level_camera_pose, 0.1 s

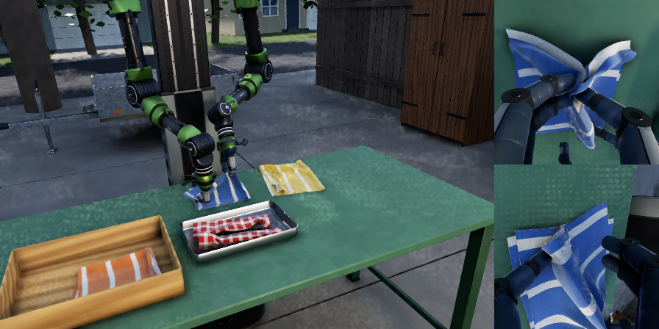R -207 624 1246, -25 75 61, -35 -66 67, 55, tips 0 -37 146, 12 35 147, -12 35 147. L -96 585 1316, -1 100 1, 38 1 -92, 0, tips 0 7 142, 12 -9 145, -12 -8 145. Base. Camera 673, -2 39 92, 100 5 0
R448656562475575561465434567055t500500500i500500500m500500500 L476646579499600501538501408000t500500500i500500500m500500500 B500500500

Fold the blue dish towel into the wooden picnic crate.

R448656561475575561465434567048t500504500i500497500m500497500 Lt500492496i500509497m500508497
